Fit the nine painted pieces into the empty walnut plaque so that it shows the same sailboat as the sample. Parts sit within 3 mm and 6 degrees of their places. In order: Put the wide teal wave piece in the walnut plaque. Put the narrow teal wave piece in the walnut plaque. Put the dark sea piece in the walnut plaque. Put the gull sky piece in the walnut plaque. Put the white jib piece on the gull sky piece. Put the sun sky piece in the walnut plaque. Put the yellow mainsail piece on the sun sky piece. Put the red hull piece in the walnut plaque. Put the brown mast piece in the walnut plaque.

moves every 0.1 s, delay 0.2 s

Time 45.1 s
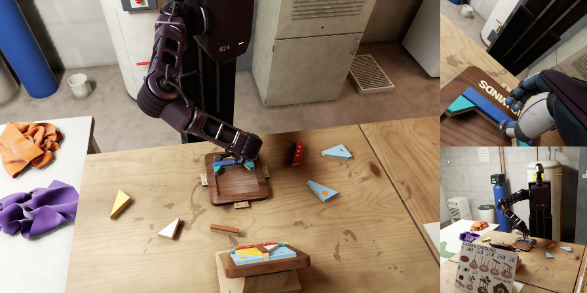C551 R511698404498600500486500599021t512523604i520557605m505556605r492535550l482533545e464621394

Rr500500502
Rl500500501
Rr500500502
hold
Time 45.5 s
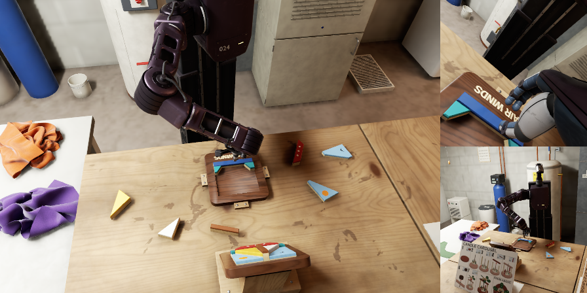C551 R511694404498600500486499599022t512522604i520557605m505557605r492534554l482533549e463619394

B501503500
B504513500
B510527500
R504499502 B515540500
B517549500
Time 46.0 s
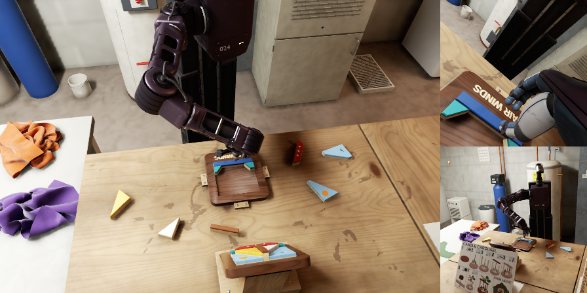C551 R513694404498600500486499599022t512522604i520557605m505557605r492534555l482533549e465619394

B518553500
B518551500
B515543500
B511531500
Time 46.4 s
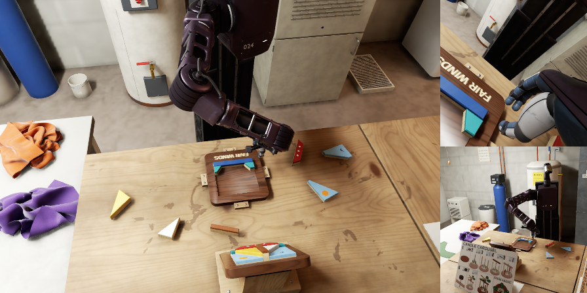C551 R538694408497600500486499599022t512522604i520557605m505557605r492534555l482533549e492619398

B506516500
hold
hold
hold
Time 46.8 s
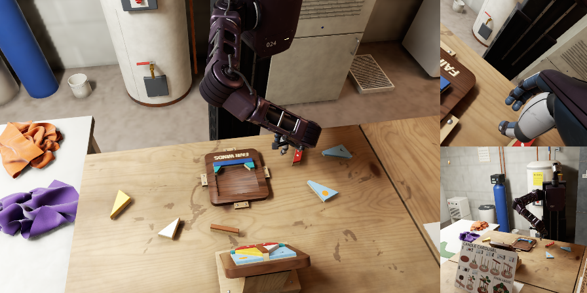C551 R550694410497600500486499599022t512522604i520557605m505557605r492534555l482533549e500619399

hold
hold
hold
hold
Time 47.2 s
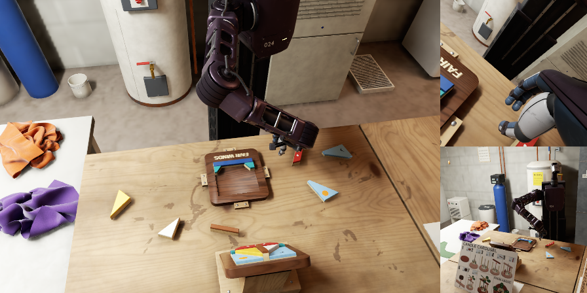C551 R548694410498600500486499599022t512522604i520557605m505557605r492534555l482533549e500619399

R500499501t501498500i500502500m500502500
R505499502500501500500t501486500i500514500m500514500
R512500503500502500500t500478500i500522500m500522500
R525500505500504500500i500518500
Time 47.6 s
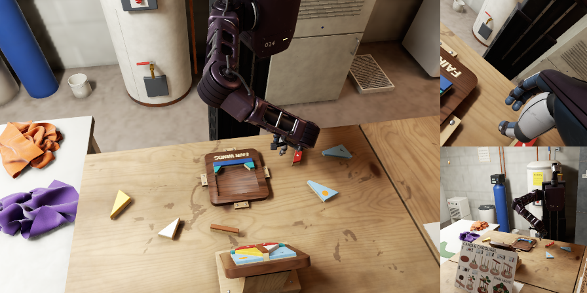C551 R549694410498600500486499599023t512522604i520557605m505557605r492534555l482533549e500619399

R537500507500506500500t500489500m500510500
R549500509500508499500e537504501
R557499509499509499500e543503504
R562499510499510499500e547507506
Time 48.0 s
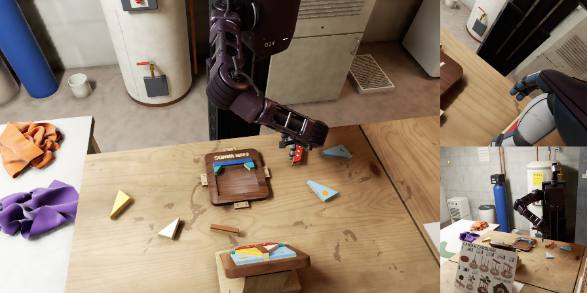C551 R558694411498600501492499600064t512501604i520578605m506578605r492534555l482533549e507621399

R563500511500510499500e549510510
R562500511500510499500e546510514
R559499510499510498500e545510516
R550506509499508498500e539512518
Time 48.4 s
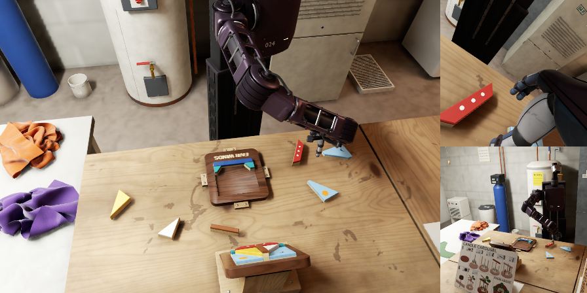C551 R582695415498600501505499600066t513500605i520578605m506578605r492534555l482533549e526624402

R539512507499507499500
R524513504
R512512503499502499500
R504507501
